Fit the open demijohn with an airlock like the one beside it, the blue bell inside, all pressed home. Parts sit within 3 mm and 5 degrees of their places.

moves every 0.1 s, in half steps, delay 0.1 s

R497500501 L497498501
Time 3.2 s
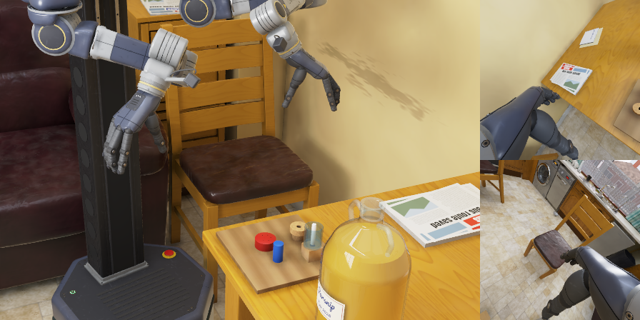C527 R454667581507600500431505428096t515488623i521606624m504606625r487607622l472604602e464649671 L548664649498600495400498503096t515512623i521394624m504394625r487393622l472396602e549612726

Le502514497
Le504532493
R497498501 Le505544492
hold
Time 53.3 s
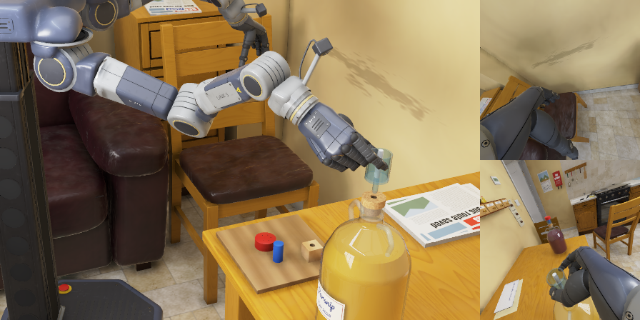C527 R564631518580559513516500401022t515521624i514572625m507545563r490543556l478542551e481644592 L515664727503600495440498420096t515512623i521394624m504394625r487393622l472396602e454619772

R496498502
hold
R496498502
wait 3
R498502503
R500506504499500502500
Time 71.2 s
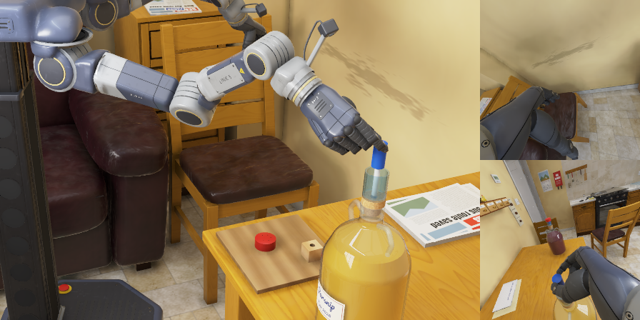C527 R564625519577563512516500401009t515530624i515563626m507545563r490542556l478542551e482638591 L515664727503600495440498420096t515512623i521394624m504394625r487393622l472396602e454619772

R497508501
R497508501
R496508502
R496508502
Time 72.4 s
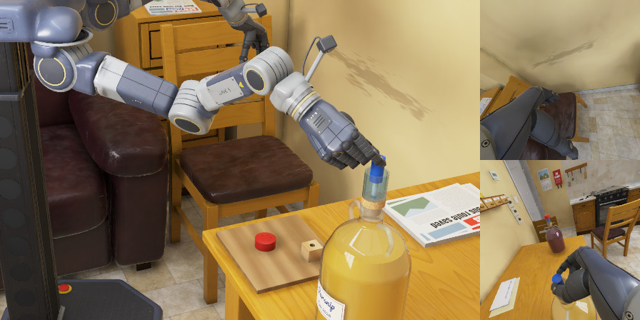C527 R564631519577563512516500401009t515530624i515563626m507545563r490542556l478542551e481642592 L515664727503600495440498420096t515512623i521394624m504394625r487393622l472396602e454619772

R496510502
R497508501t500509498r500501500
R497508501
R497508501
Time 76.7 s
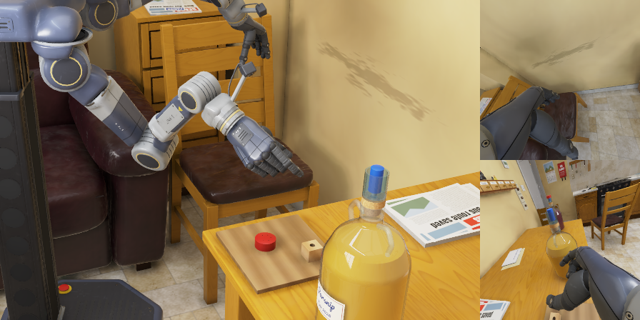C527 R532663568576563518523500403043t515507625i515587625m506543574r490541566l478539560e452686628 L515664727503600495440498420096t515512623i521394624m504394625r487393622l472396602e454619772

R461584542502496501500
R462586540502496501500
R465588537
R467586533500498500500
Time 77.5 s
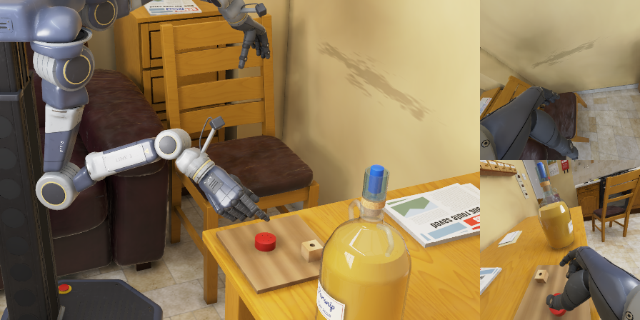C527 R517700585574564521527500404043t515507625i515587625m506543574r490541566l478539560e400701606 L515663727503600495440498420096t515512623i521394624m504394625r487393622l472396602e454619772

R489546514
R494534510
R498522506
R501510503
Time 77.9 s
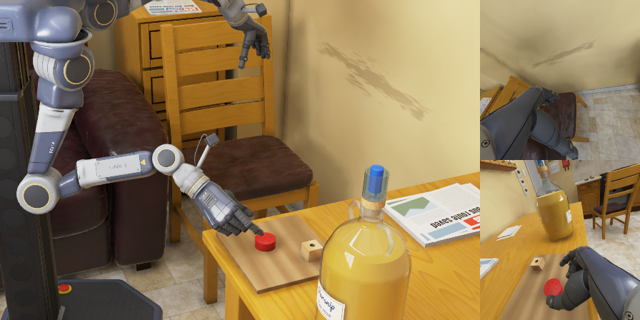C527 R515711588574564521528500404043t515507625i515587625m506543574r490541566l478539560e393699598 L515664727503600495440498420096t515512623i521394624m504394625r487393622l472396602e454619772

R500504500
hold
hold
hold
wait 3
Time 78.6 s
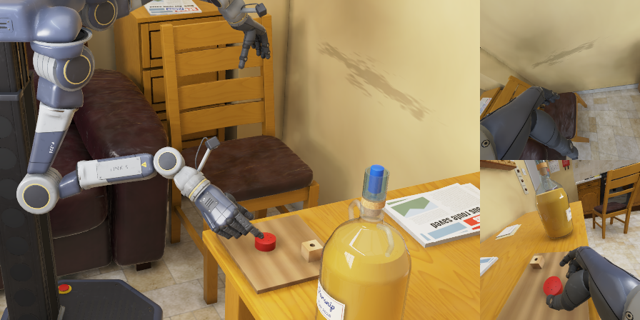C527 R515712588574564521528500404043t515507625i515587625m506543574r490541566l478539560e393699598 L515664727503600495440498420096t515512623i521394624m504394625r487393622l472396602e454619772

hold
R504510500t500501500i500497500
R511520502t500505500i500493500m500500499r500500498l501500498
R515530503t500501500i500498500m501500500r500499500l501500500
R518534505t500505500i500495500m500500499r500500499l500500499
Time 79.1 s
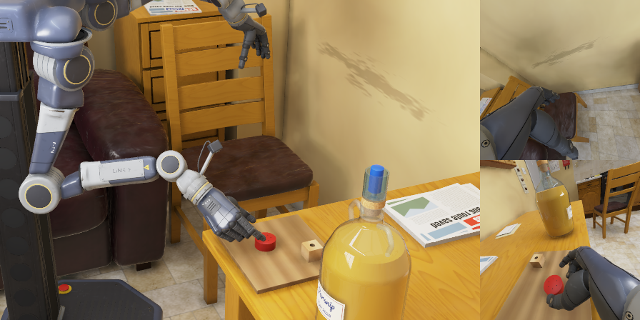C527 R517716589574564521528500404038t515509625i515582625m506543574r490541565l479539559e394699599 L515664727503600495440498420096t515512623i521394624m504394625r487393622l472396602e454619772

R516530505t500500499i500502500m500500501r500500501l500500501
R511524505t500500499
R508518503t500499500
R504512500
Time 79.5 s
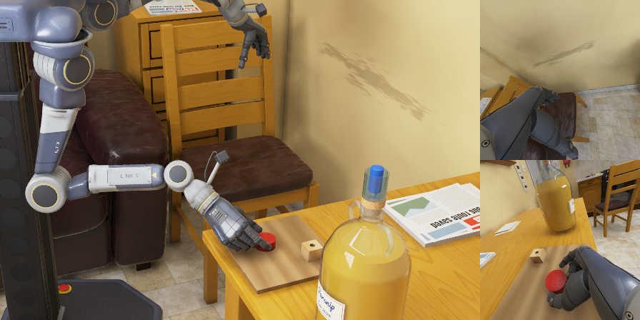C527 R521722590574564521528500404038t515510624i515583625m506543574r490540566l479539560e397700602 L515664727503600495440498420096t515512623i521394624m504394625r487393622l472396602e454619772

R500506500
hold
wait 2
Rt500505500i500495500
hold
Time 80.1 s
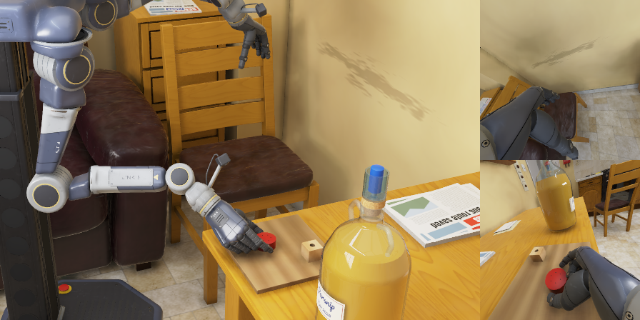C527 R521724590574564521528500404038t515510624i515584625m506543575r490540566l479539560e397700603 L515664727503600495440498420096t515512623i521394624m504394625r487393622l472396602e454619772

Rt500505500i500495500
Rt500504500i500495500
Ri500495500
Rt500503500i500499500
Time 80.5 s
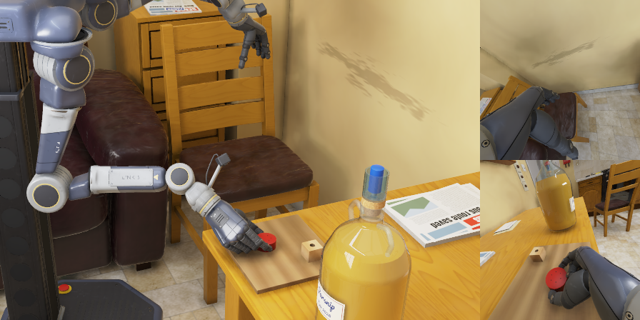C527 R521724590574564521528500404030t515516624i515578625m506543575r490540566l479539560e397700603 L515664727503600495440498420096t515512623i521394624m504394625r487393622l472396602e454619772

Rt501506499i501494499m500500499r500500499l500500499
Rt501514498i501487498m500500497r500500497l500500497
Rt502519496i502480496l501500497
Rm500500497r500500497
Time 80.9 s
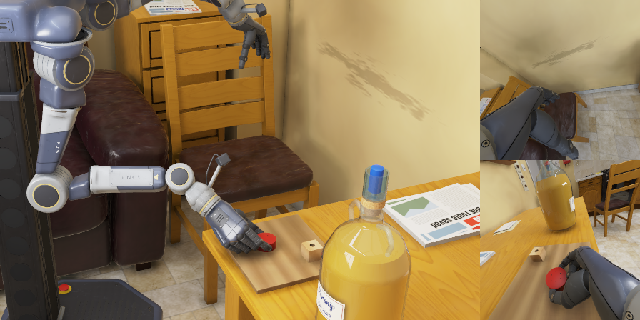C527 R521724590574564521528500404027t515517624i515576625m506544573r490540564l479539558e397700603 L515664727503600495440498420096t515512623i521394624m504394625r487393622l472396602e454619772

R500492500t501521496i502479496m500500497r500500497l501501497
R500480500t501520496m500500497
R502464494m500500497r500500497l500500498
R506450487500502500500m500500497r500500497l500500498
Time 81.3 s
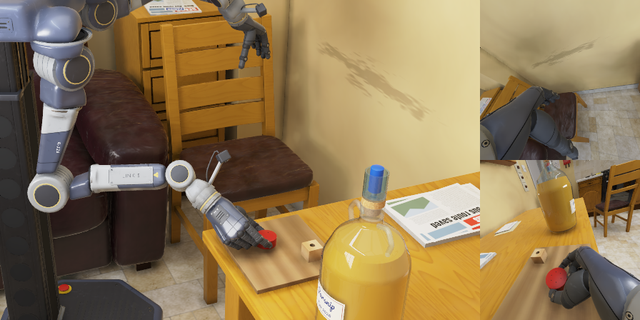C527 R521721590574564521528500404026t515518624i514575625m506544569r491540561l479540555e398700603 L515664727503600495440498420096t515512623i521394624m504394625r487393622l472396602e454619772

R513434480
R520420472500502500500m500500497r499501497l500501498
R525412469
R527408465500502500500e597492582
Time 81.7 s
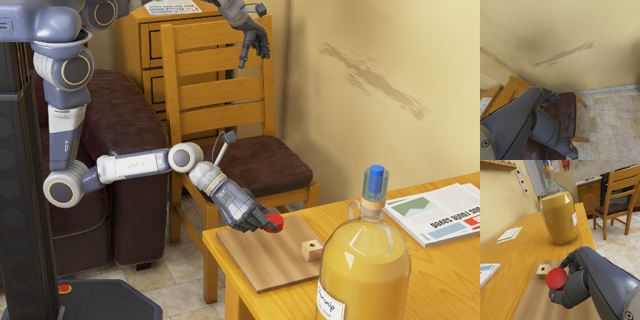C527 R525705585574564520526500404026t515518624i514575625m506544565r490541558l479540552e405702611 L515664727503600495440498420096t515512623i521394624m504394625r487393622l472396602e454619772

R528408461500504500500m500501498r500501499l500501499
R528410463
R529408459498504499500
R529408459r500502499
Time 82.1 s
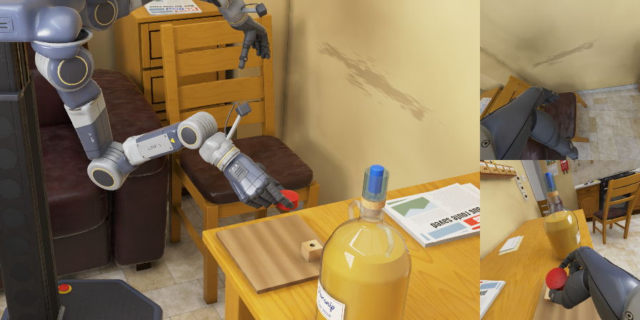C527 R532685576575564519525500403027t515518624i514575625m506545563r490542556l478541551e428698627 L515664727503600495440498420096t515512623i521394624m504394625r487393622l472396602e454619772

R528410456500504500500
R529412455
R530412453500504500500
R531414451
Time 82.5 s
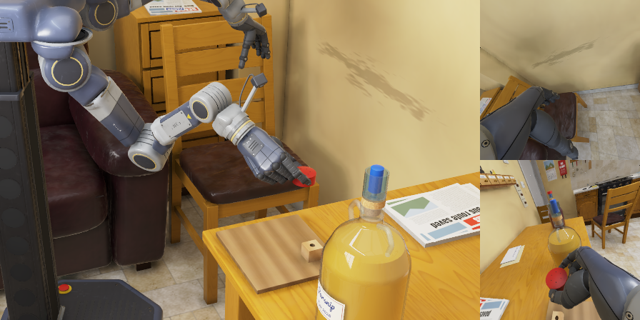C527 R539665567575564517522500403027t515518624i514575625m506545563r490543556l478541551e453686629 L515664727503600495440498420096t515512623i521394624m504394625r487393622l472396602e454619772

R531416448498504499500
R530418446
R532420442501504498500
R535424439501504498500
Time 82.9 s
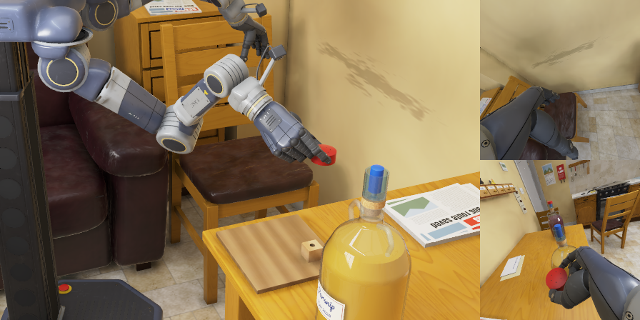C527 R547646555575564515520500402027t515518624i514575625m506545563r490543556l478541551e470670622 L515664727503600495440498420096t515512623i521394624m504394625r487393622l472396602e454619772

R535428435
R536432430498502499500
R535442427498504499500
R534454425
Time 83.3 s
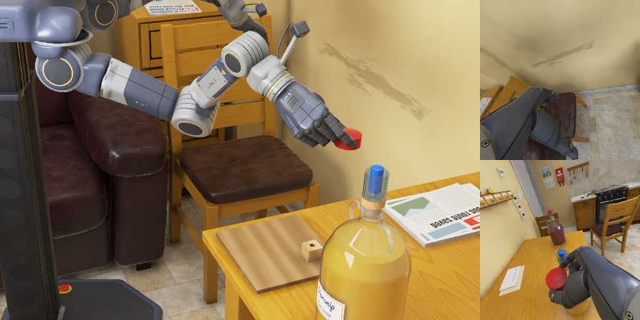C527 R555631539575564514518500402027t515518624i514575625m506545563r490543556l478541551e480653610 L515664727503600495440498420096t515512623i521394624m504394625r487393622l472396602e454619772

R532468428501502498500
R527486432501502498500
R521502445
R516514460
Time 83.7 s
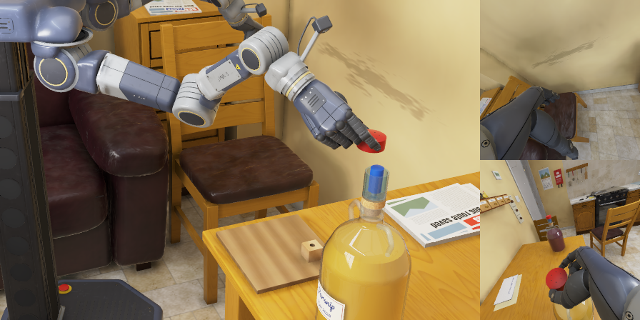C527 R562625524575564513517500401027t515518624i514575625m506545563r490543556l478541551e483640596 L515664727503600495440498420096t515512623i521394624m504394625r487393622l472396602e454619772

R509520475
R503518488
R499512497
hold
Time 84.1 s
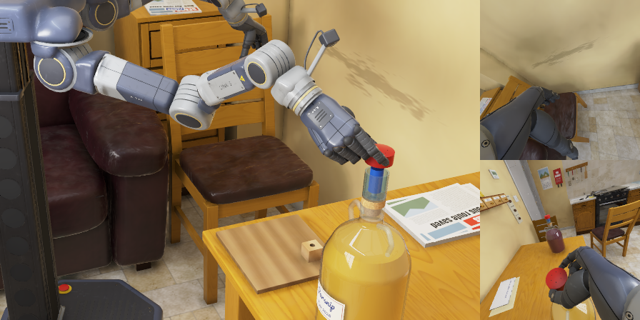C527 R564629518576564513517500401027t515518624i514575625m506545563r490543556l478541551e482639591 L515664726503600495440498420096t515512623i521394624m504394625r487393622l472396602e454619772

hold
hold
Rt500520496i503479495
R497500501
hold
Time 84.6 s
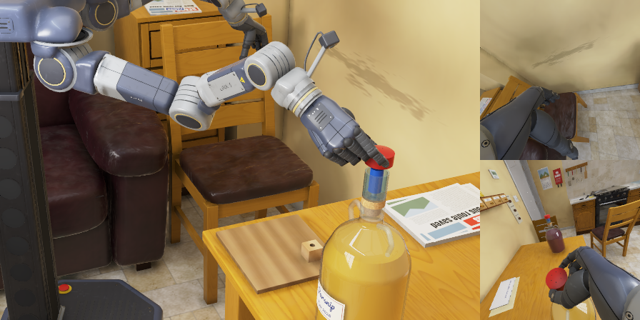C527 R564629519576564513516500401027t514518624i514575625m506545563r490543556l478541551e482640592 L515664727503600495440498420096t515512623i521394624m504394625r487393622l472396602e454619772

R496500502
hold
hold
hold
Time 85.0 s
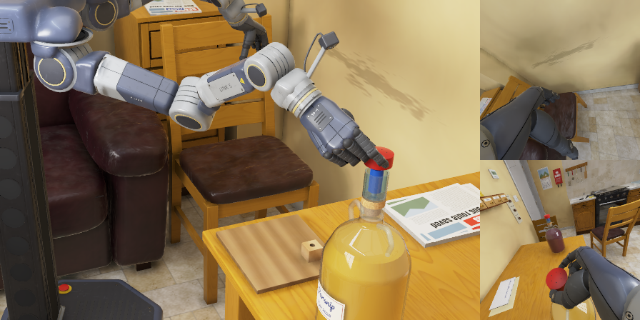C527 R564630519576564513516500401027t513518624i515575625m506545563r490543556l478541551e482640592 L515664727503600495440498420096t515512623i521394624m504394625r487393622l472396602e454619772

R497500501
R498502503
R498506503
R499508502t503520496
R497508501
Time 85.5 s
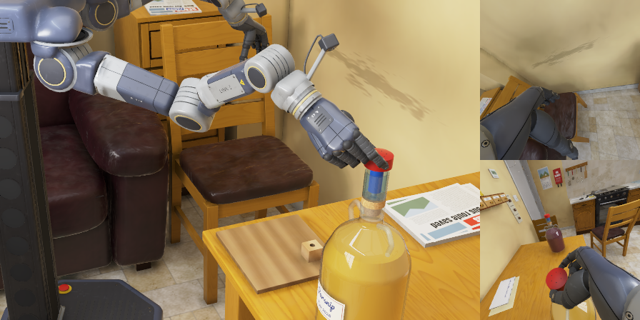C527 R564631519576564513516500401027t513518624i515575625m506545563r490543556l478541551e481641592 L515664727503600495440498420096t515512623i521394624m504394625r487393622l472396602e454619772

R497508501
R497508501
R497508501
R497508501
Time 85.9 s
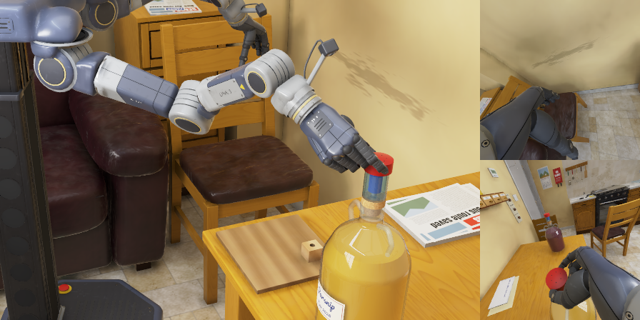C527 R564633519576564513517500401027t514518624i515575625m506545563r490543556l478541551e481643593 L515664727503600495440498420096t515512623i521394624m504394625r487393622l472396602e454619772

R496506502
R496506502
R497508501
R497506501
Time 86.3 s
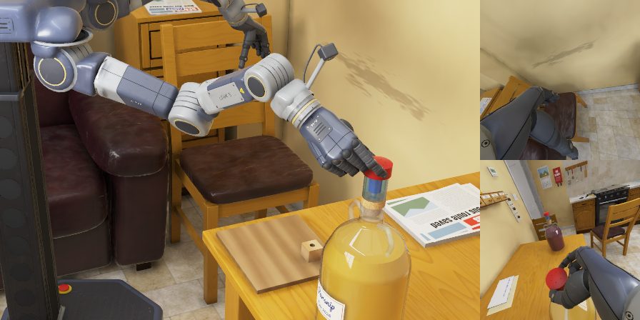C527 R564635519576564513516500401027t514518624i515575625m506545563r490543556l478541551e481644593 L515664727503600495440498420096t515512623i521394624m504394625r487393622l472396602e454619772

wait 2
Rt501516497i501485497
Rt500505499i500495499
R498500499t500499500i500501500
Rt500498500i500502500
Rt500497500i500503500
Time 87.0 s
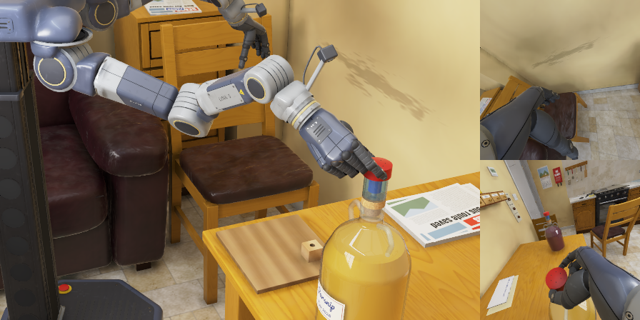C527 R564636519576564513517500401029t515516624i515576625m506545563r490543556l478541551e481644593 L515664727503600495440498420096t515512623i521394624m504394625r487393622l472396602e454619772

Rt500496500i500504500
Rt500495500i500505500m500499505r500498504l500500503
Ri500504500m500500506l500499503
Rm500500506r500498507l501498506
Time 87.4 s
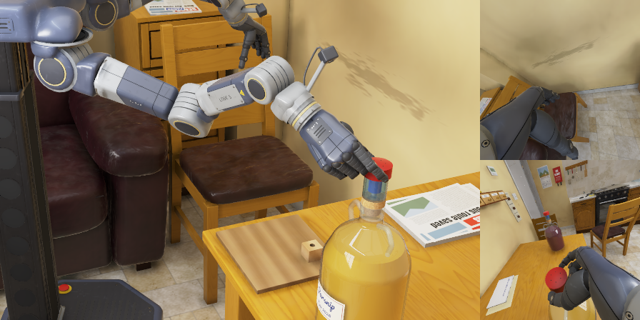C527 R564636519576564513517500401035t515512624i515581625m506544564r490543557l478541552e481644593 L515664726503600495440498420096t515512623i521394624m504394625r487393622l472396602e454619772

Rm500500506r500500504
Rm500499505r500500504l500500503
R497496501l500500502
R496494502r500500502l500500502
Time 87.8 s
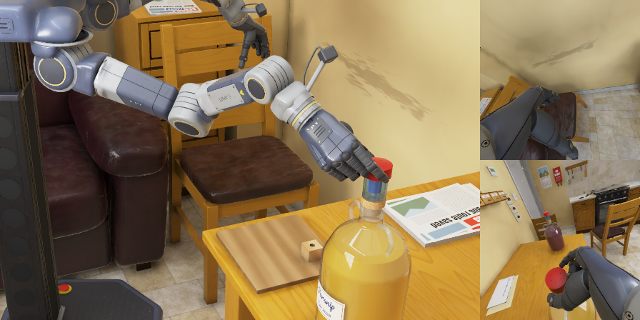C527 R564636519576564513516500401038t515510624i515583625m506544573r490541563l479539557e481644593 L515664727503600495440498420096t515512623i521394624m504394625r487393622l472396602e454619772

R496486502m500500501
R497476501r500499501
R496474502r500499501
R495476508
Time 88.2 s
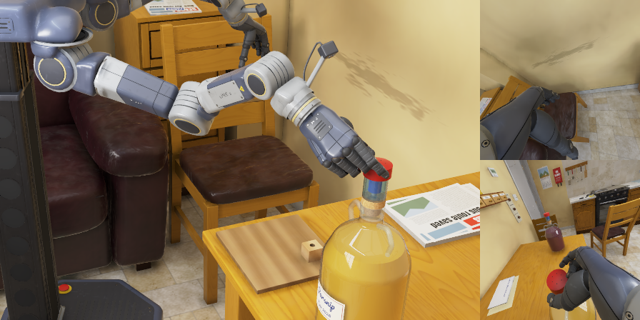C527 R564633519576564513517500401038t515510624i515583625m506543574r490541565l479539559e481643593 L515664727503600495440498420096t515512623i521394624m504394625r487393622l472396602e454619772

R495482523e504496519
R493488536e505504532
R490494541
R491500537
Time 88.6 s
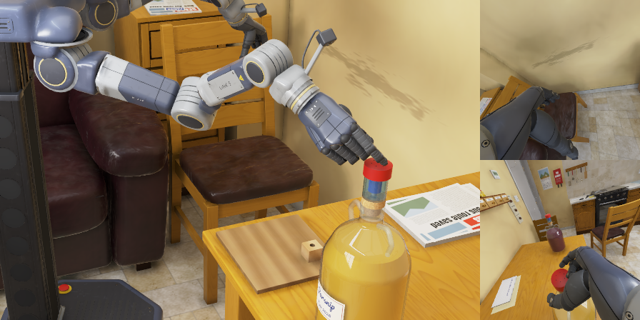C527 R563630523576564513516500401038t515510624i515583625m506543574r490540566l479539559e482642596 L515664726503600495440498420096t515512623i521394624m504394625r487393622l472396602e454619772

R493508522
R496512509
R496514502
R497516501
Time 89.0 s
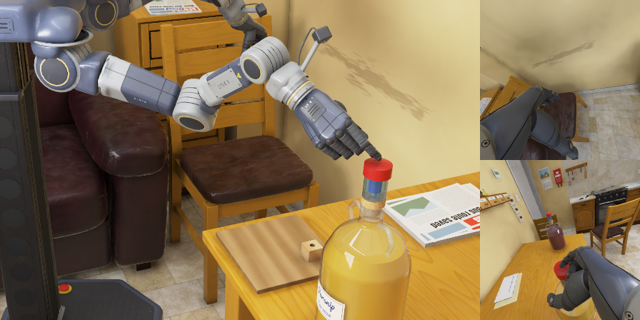C527 R562631529576564513516500401038t515510624i515583625m506543574r490540566l479539559e482645601 L515664727503600495440498420096t515512623i521394624m504394625r487393622l472396602e454619772

R499518502
R500524500i499501500
R501530498
R503534499
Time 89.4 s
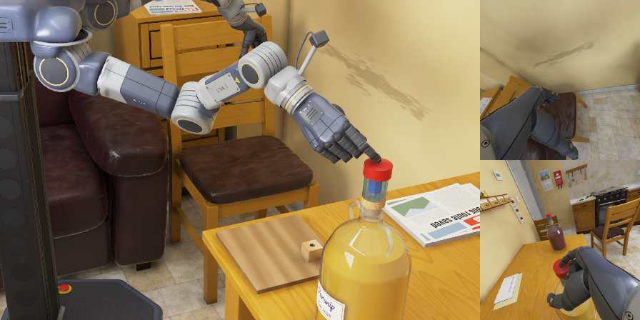C527 R562632529577563512516498401038t515510624i517583625m506543574r490540566l479539559e482647601 L514663727503600495440498420096t515512623i521394624m504394625r487393622l472396602e454619772

R503538499
R504542498
Ri495500500
Ri493499500
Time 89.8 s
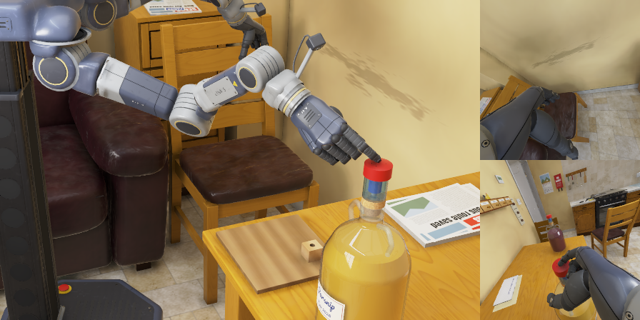C527 R561633529578562510516496401039t515510624i520584625m506543574r490540566l479539559e481650602 L514663727503600495440498420096t515512623i521394624m504394625r487393622l472396602e454619772

hold
Ri492499500
hold
R507542497i491498500
R507548497i491498500
